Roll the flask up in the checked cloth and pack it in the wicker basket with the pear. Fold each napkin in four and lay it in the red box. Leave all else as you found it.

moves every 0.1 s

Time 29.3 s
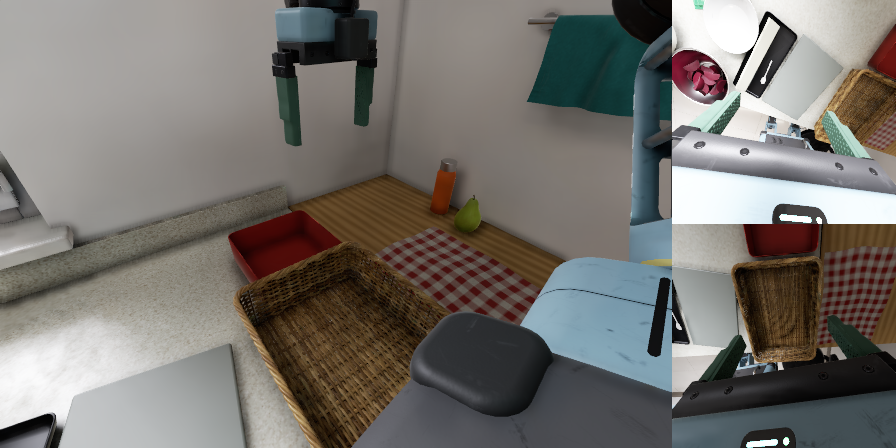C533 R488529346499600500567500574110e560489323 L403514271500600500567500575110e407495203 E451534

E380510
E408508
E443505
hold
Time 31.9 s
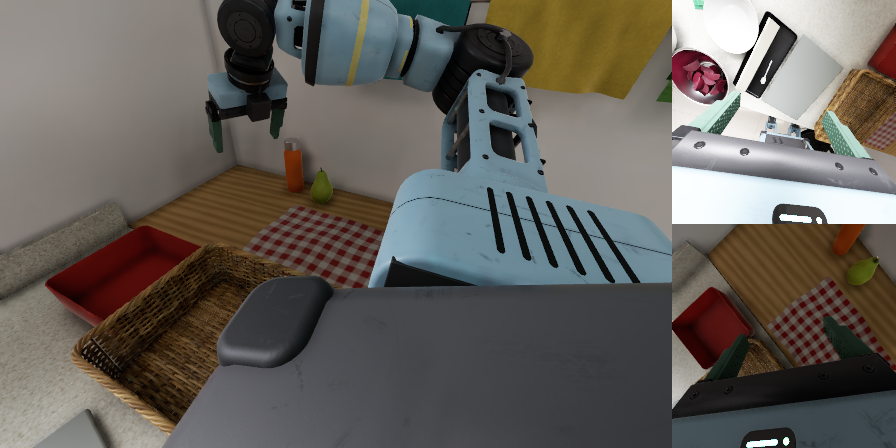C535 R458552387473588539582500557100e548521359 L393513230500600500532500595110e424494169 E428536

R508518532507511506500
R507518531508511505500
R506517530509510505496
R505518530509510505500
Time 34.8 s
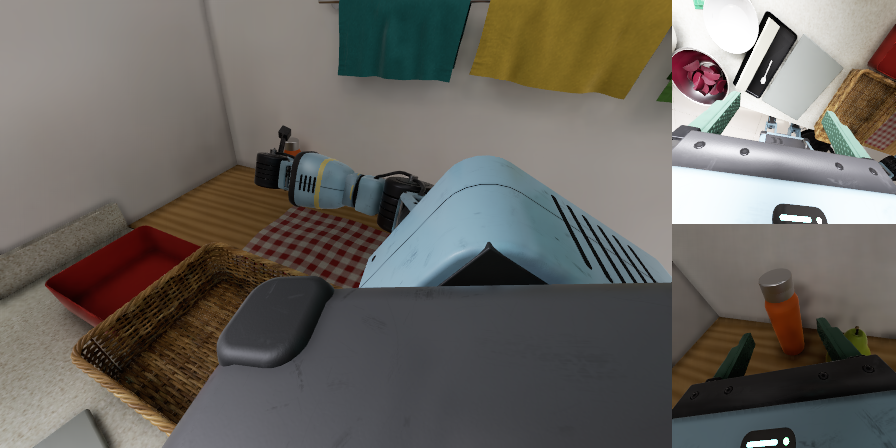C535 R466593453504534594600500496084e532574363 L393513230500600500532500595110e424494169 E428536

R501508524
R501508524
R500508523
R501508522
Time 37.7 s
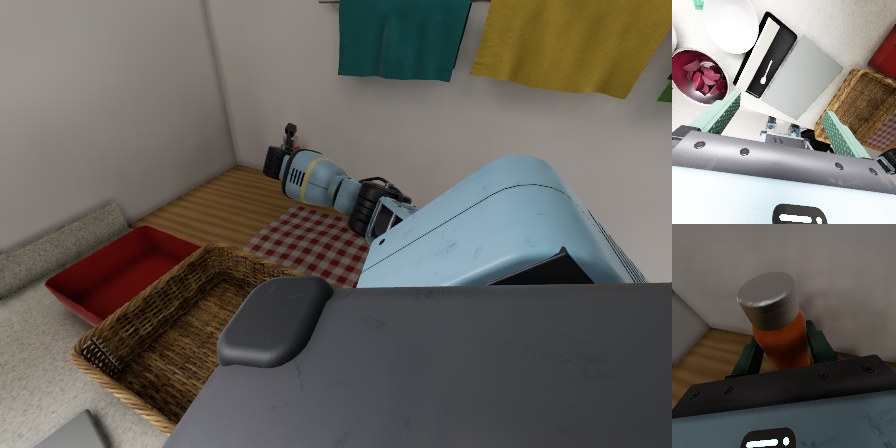C535 R467595469503534594600500497053e520576362 L393513230500600500532500595110e424494169 E428536

R499478485498501500500
R498478477496502500500e514489504
R498479470494502500500
R499481467491503500500
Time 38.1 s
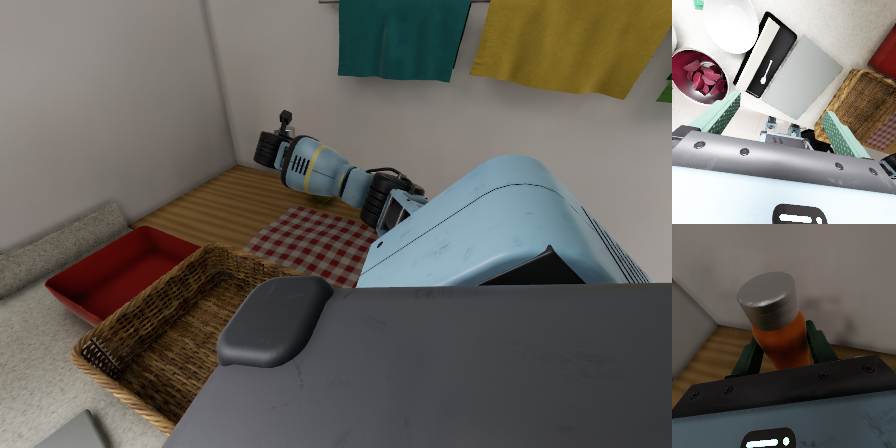C535 R466587459505540591600500495053e525572364 L393513230500600500532500595110e424494169 E428536

R500486466490503500500
R502492469490503501500
R505499472490503501500
R508501474490504501500
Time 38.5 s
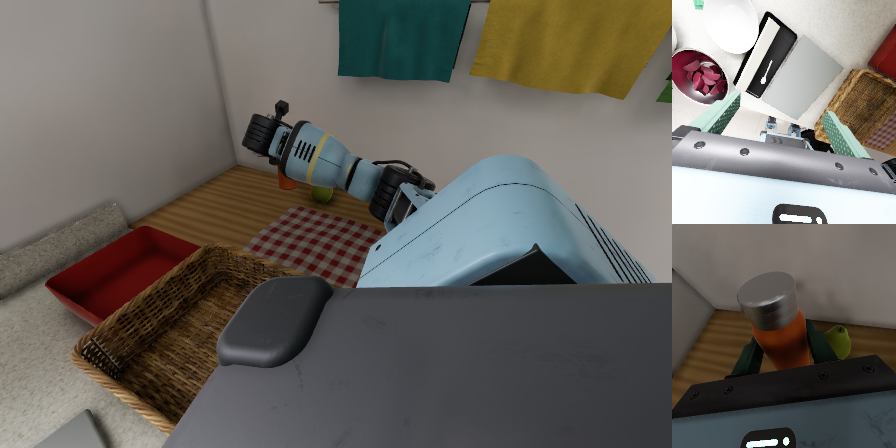C535 R467583446508554584600500491053e529570364 L393513230500600500532500595110e424494169 E428536

R509502474489504501500
R511502474488504502500
R512503474488504502500
R513503474487504502500
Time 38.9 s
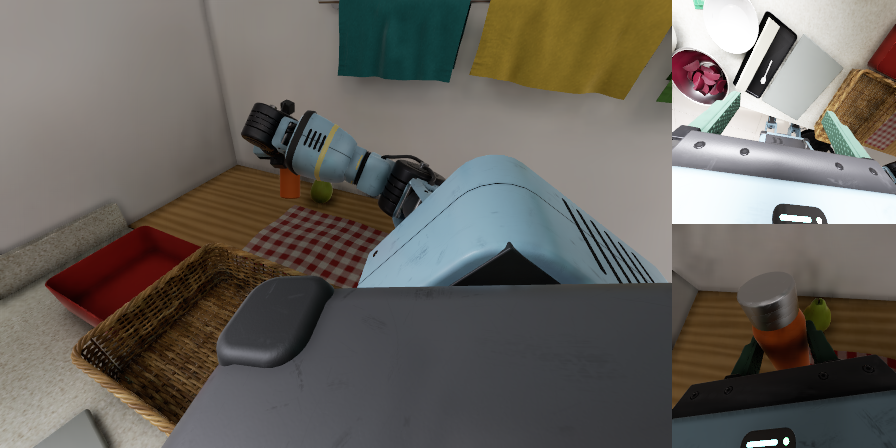C535 R471585434511568573599500485053e534567365 L393513230500600500532500595110e424494169 E428536

R515503475487505502500e513489501
R515503475487505502500
R516503475487505503500
R516504475486505503500
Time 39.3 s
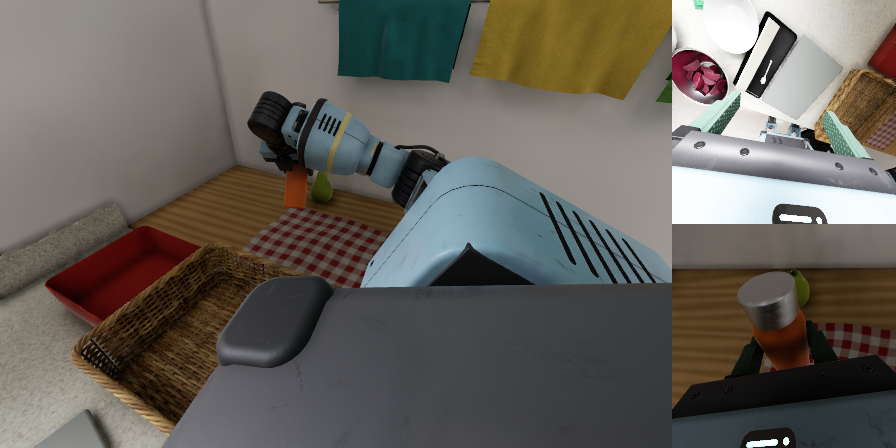C535 R477586423512581557598500479053e540562365 L393513230500600500532500595110e424494169 E428536

R516503476486504503500
R515503477487504503500
R515503478487504503500
R515504479487504504500e506517496
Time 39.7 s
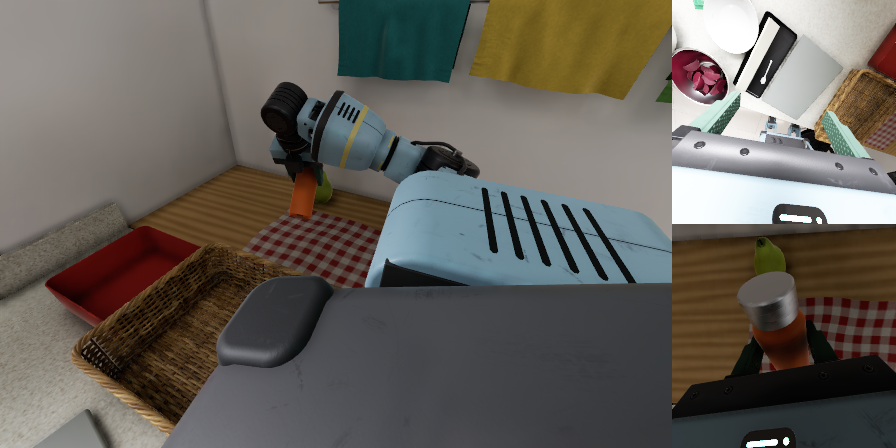C535 R484588413511591540596500473053e545563364 L393513230500600500532500595110e424494169 E428536

R514504480487504504500e509514495
R514505481488504504500e509512495
R514507481488504504500e509512495
R513509481488504504500e512510494
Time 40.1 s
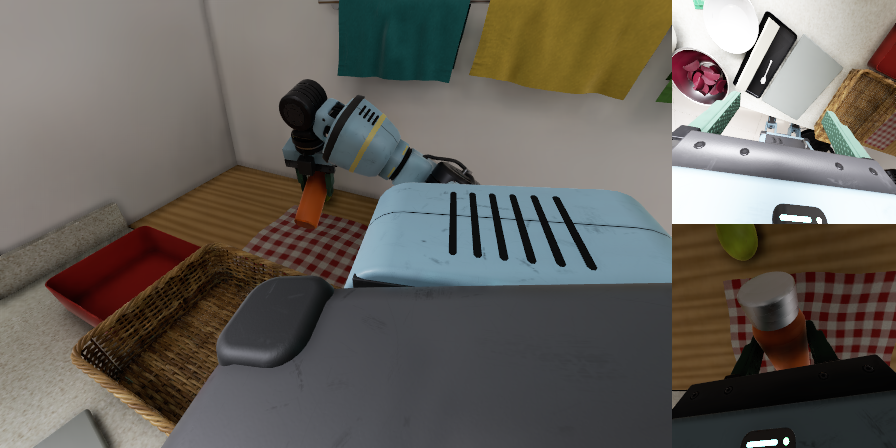C535 R489590405507597524595501469053e549569361 L393513230500600500532500595110e424494169 E428536

R512510482488504504500e514506494
R512511483488503504500e514505494
R513513482488503504500e514508493
R513513483488503504500e514509492
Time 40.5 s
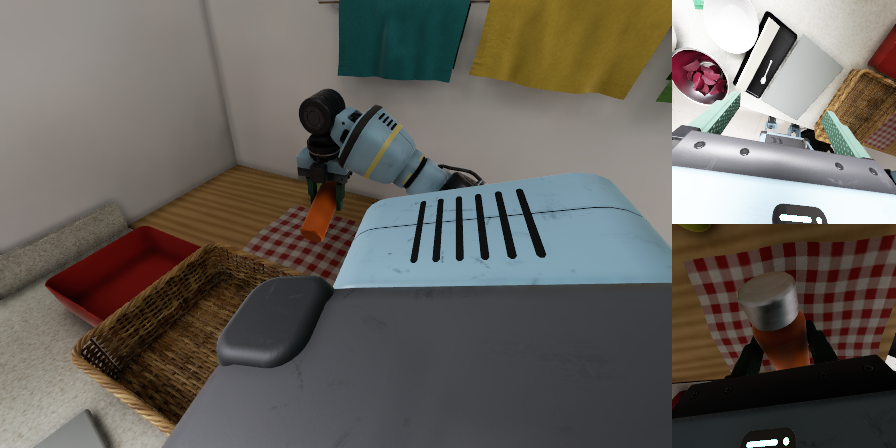C535 R495596396500600504593501463053e555572358 L393513230500600500532500595110e424494169 E428536

R513514484488503504500e513511491
R512515484488503505500e513512490
R512516484488503505500e514510490
R512516486488503505500e514508490
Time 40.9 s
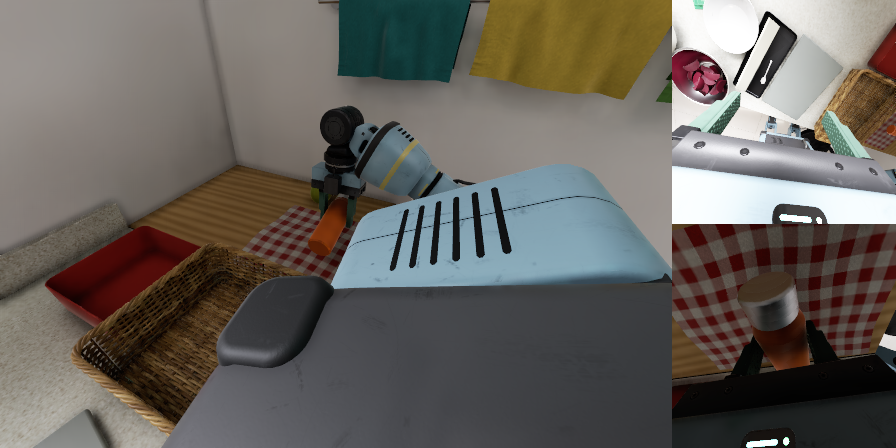C535 R500603389493599486591501459053e562577354 L393513230500600500532500595110e424494169 E428536

R511516487489503505500e515505490
R509514489491503504500e514502491
R508511492492502503500e512500493
R506507495495501503500e509497496
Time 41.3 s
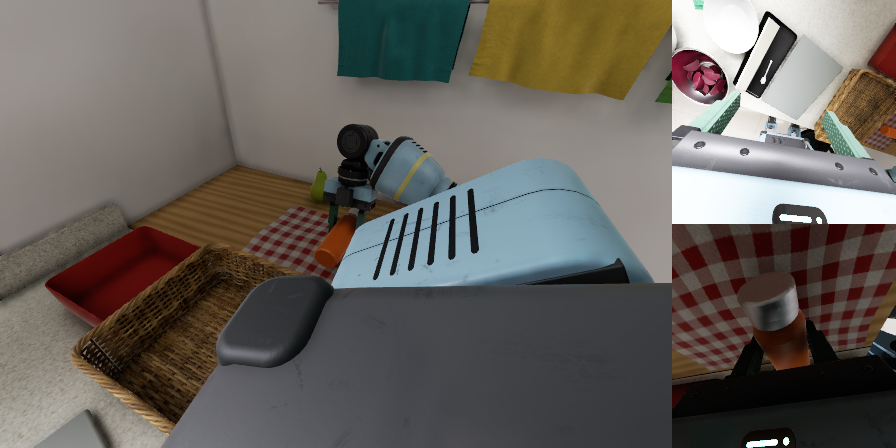C535 R504610385486595472589500455053e567579350 L393513230500600500532500595110e424494169 E428536

R504504497497501502500e506497498
Re503498499
R500500499499500500500
hold
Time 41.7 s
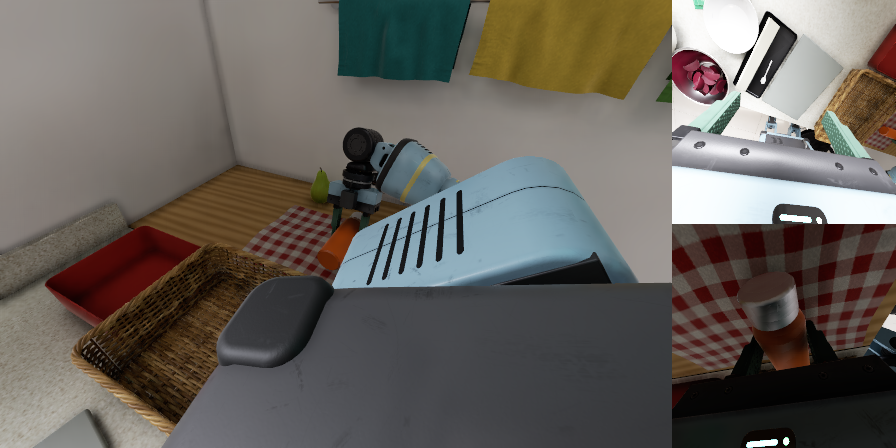C535 R505611384484594470589501454053e569578349 L393513230500600500532500595110e424494169 E428536

R500499500
hold
R500501501
R499504501e502494501
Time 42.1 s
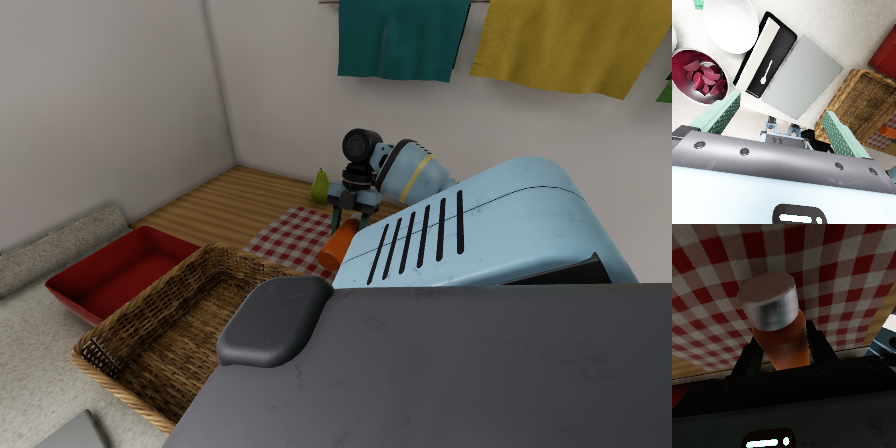C535 R505612384484594469589501455053e569578349 L393513230500600500532500595110e424494169 E428536

R499508501e504492501
R499510502e503493501
R499511502
R498510502500500500500
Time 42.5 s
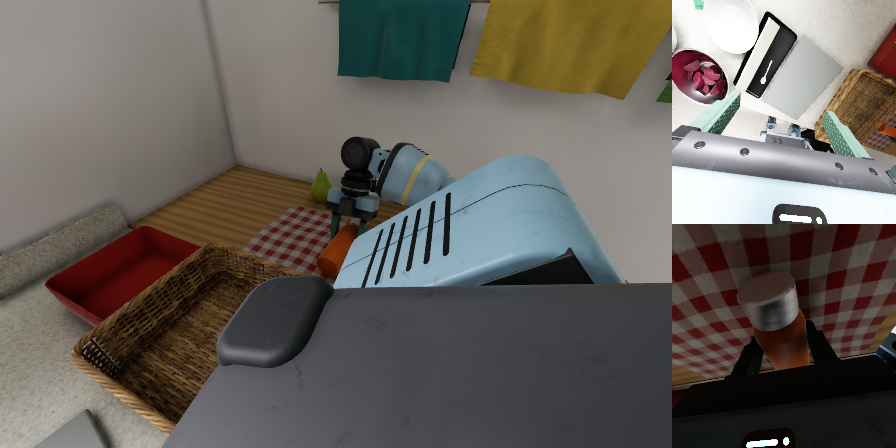C535 R505617385484594469589500455053e570576350 L393513230500600500532500595110e424494169 E428536

R499509502
R499507501
R499504501
R500502500500501500500
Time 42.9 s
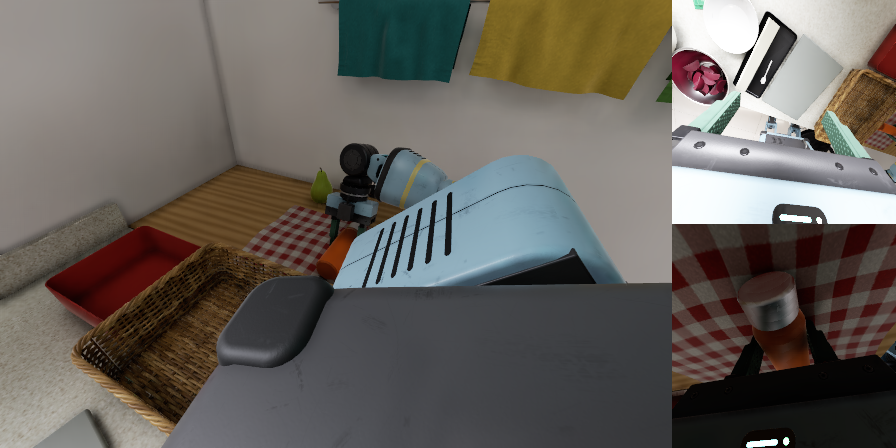C535 R504620385484594470589500454053e570576350 L393513230500600500532500595110e424494169 E428536

R500500500
hold
hold
R500501500500500499510
hold
